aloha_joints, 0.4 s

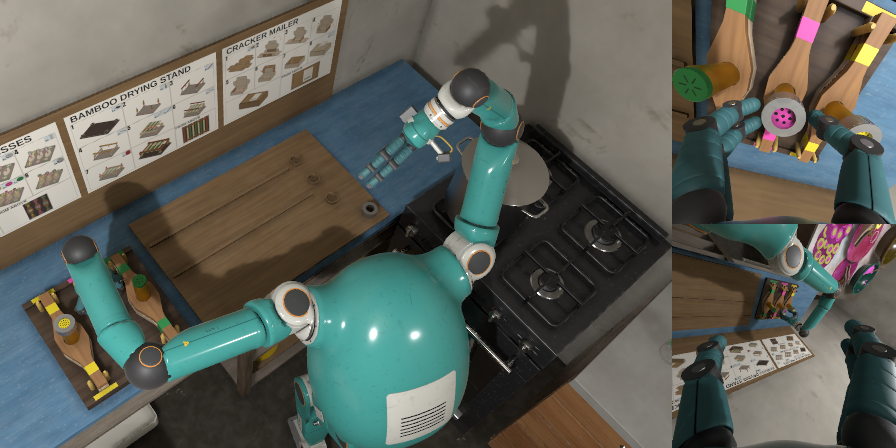R joints 168 53 -50 80 -37 92 154, 181 37 636, 0 67 -75, -64 58 51, 126, tips 0 -75 146, 12 74 147, -12 74 147. L joints 128 129 -105 95 -79 92 115, 315 619 146, -1 -2 -100, -56 83 -1, 51, tips 0 35 145, 12 -34 146, -12 -33 146. Torso joints 401. Base. Camera -459 524 1600, 46 -31 -83, -37 -92 13
[2.227, 2.259, -1.829, 1.660, -1.373, 1.611, 2.000, 0.41, 0.000, 0.035, 0.145, 0.012, -0.034, 0.146, -0.012, -0.033, 0.146, 2.936, 0.925, -0.878, 1.398, -0.639, 1.611, 2.691, 1.00, 0.000, -0.075, 0.146, 0.012, 0.074, 0.147, -0.012, 0.074, 0.147, 0.401, 0.000, 0.000, 0.000]

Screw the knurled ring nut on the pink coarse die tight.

[2.187, 2.266, -1.800, 1.666, -1.356, 1.590, 2.530, 0.41, 0.000, 0.035, 0.145, 0.012, -0.034, 0.146, -0.012, -0.034, 0.146, 2.940, 0.924, -0.878, 1.393, -0.639, 1.614, 2.691, 1.00, 0.000, -0.075, 0.146, 0.012, 0.074, 0.147, -0.012, 0.074, 0.147, 0.400, 0.000, 0.000, 0.000]
